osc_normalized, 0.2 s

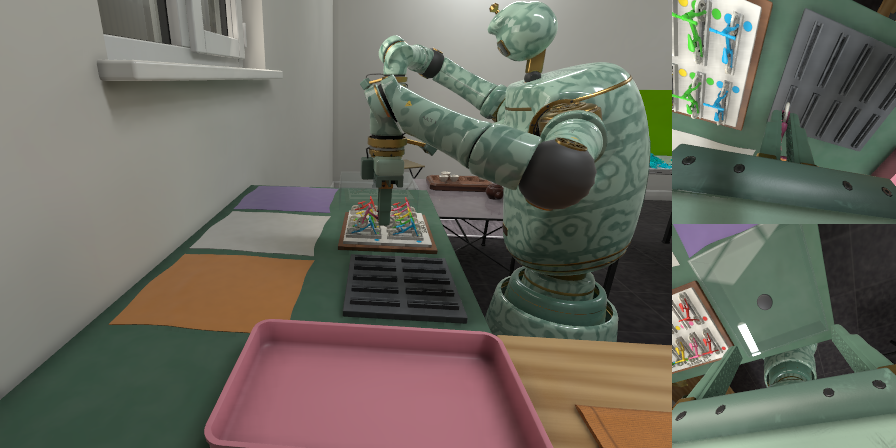R 494 -75 198, 0 0 -100, 0 -100 0, 110. L 480 380 97, 0 0 -100, -19 98 0, 8. Base. Camera 441 1092 346, 17 -92 -35, -98 -18 1

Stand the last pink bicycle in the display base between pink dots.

[0.000, 0.000, 0.000, 0.000, 0.000, 0.000, -1.00, 0.020, -0.058, 0.010, -0.012, -0.001, 0.236, 0.90, 0.000, 0.000, 0.000]
